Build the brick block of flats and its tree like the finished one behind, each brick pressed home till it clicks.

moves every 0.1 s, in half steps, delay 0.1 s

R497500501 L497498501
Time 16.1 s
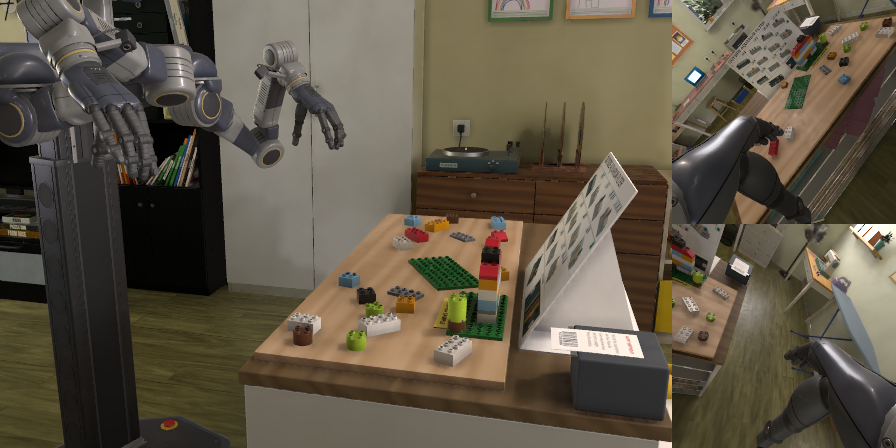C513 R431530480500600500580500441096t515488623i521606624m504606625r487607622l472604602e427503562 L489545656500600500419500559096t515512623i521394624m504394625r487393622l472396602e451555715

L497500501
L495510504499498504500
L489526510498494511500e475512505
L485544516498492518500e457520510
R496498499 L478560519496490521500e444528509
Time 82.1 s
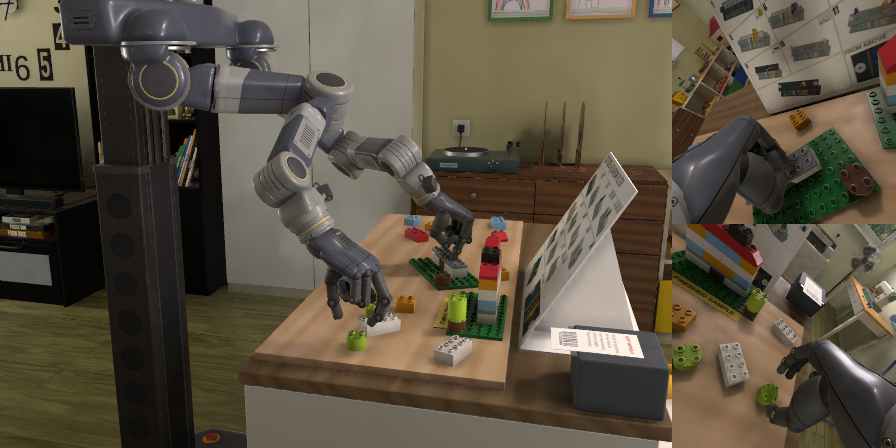C513 R511591494500600500593500463043t515518625i524575625m507576625r490540566l479539560e499515570 L564594582502600500402502479000t521456581i518457623m506457575r490460566l478461560e512552651

L489538498i499494502
L488538497i499492503
Li498490503
Li498489504
L488534497i498490503
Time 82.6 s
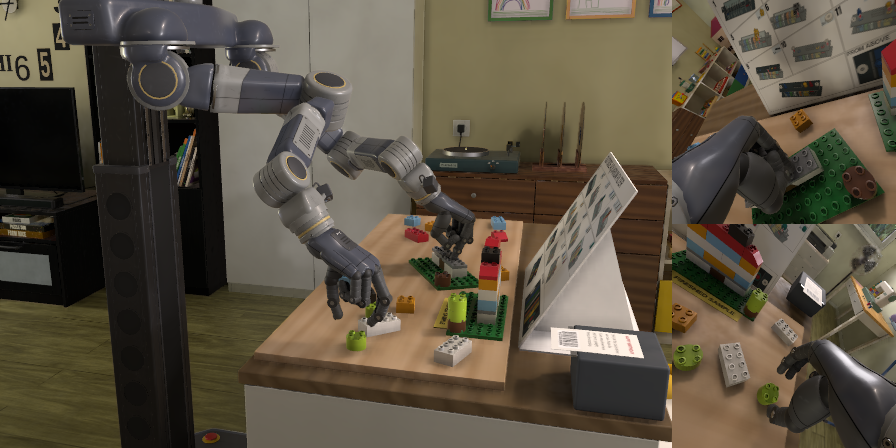C513 R511592494500600500593500463043t515518625i524575625m507576625r490540566l479539560e499515570 L565595582502600499402502479000t521457580i518458622m506457575r490460566l478461560e512552651

L489518498i498488504
L488500497i498487504e507494497
L491492499
L495486508
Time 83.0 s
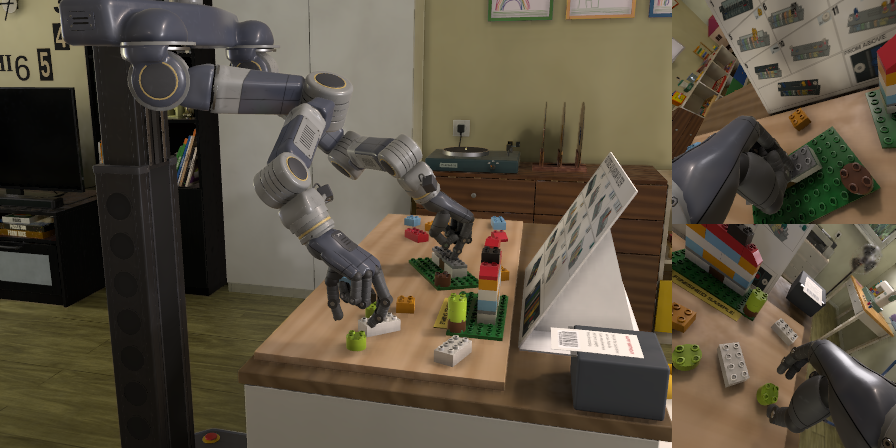C513 R512592494500600500593500463043t515518625i524575625m507576625r490540566l479539560e499515570 L563594582500600500402500480000t521456581i517451625m506457575r490460566l478461560e513551651

L492480531
L487480553i499497501
L485492567i500502499
L485504564i501504499e477516554
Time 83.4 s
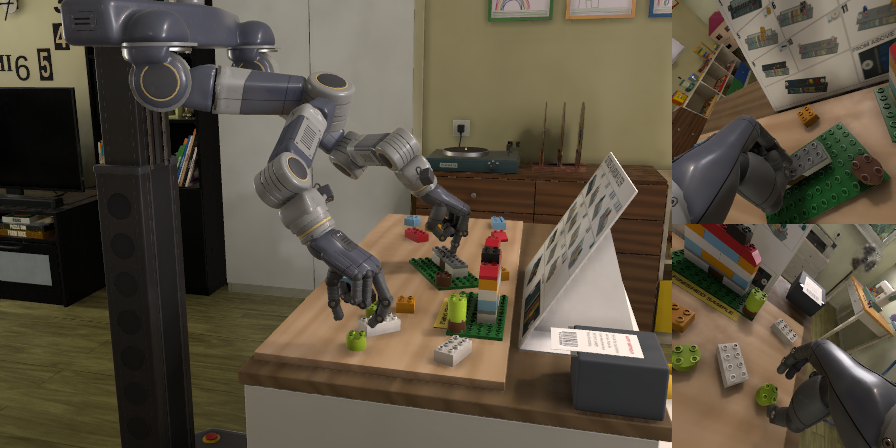C513 R512592494500600500593500463043t515518625i524575625m507576625r490540566l479539560e499515570 L562590590500600500402500479000t521456581i516447626m506457575r490460566l478461560e510554660

L489510543i501504499
L494512520
L498516506
L499518502
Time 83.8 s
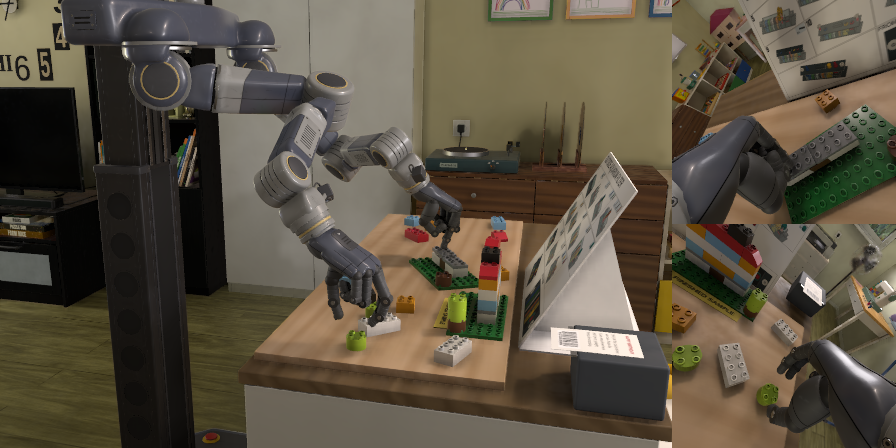C513 R512592494500600500593500463043t515518625i524575625m507576625r490540566l479539560e499515570 L560593598500600500402500480000t521456581i518453624m506457575r490460566l478461560e507556665

L497522501
L496530499
L494538498i499497501
L493540500i499496501
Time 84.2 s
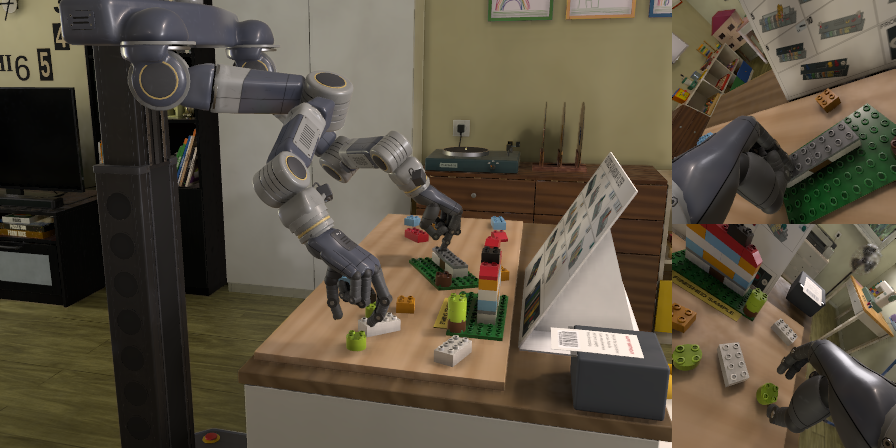C513 R511592494500600500593500463043t515518625i524575625m507576625r490540566l479539560e499515570 L561594598502600499402502479000t521456580i518456623m506457575r490460566l478461560e506557665

L489540498
L489540498i499495502
L489540498i499493502
hold
